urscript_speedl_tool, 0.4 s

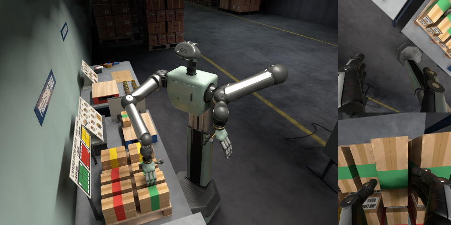R -160 1100 923, 0 100 0, 28 0 -96, 80, tips 0 -50 145, 23 47 147, 0 47 147, -23 47 147. L 231 813 867, 0 100 0, -78 0 62, 126, tips 0 76 145, 23 -74 147, 0 -74 147, -23 -74 147. Base. Camera 1364, -2 55 84, 100 3 0

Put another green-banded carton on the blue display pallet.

speedl(in_tool([0.000, -0.003, 0.068, 0.00, 0.00, 0.00]), a=5) # right
rq_move(94) # right
set_thumb([0.000, 0.000, 0.000]) # right
set_index([0.000, 0.000, 0.000]) # right
set_middle([0.000, 0.000, 0.000]) # right
set_ring([0.000, 0.000, 0.000]) # right
speedl(in_tool([-0.003, 0.002, -0.001, 0.00, 0.00, 0.00]), a=5) # left
rq_move(0) # left
set_thumb([0.000, 0.000, 0.000]) # left
set_index([0.000, 0.000, 0.000]) # left
set_middle([0.000, 0.000, 0.000]) # left
set_ring([0.000, 0.000, 0.000]) # left
set_base([0.000, 0.000, -0.002])
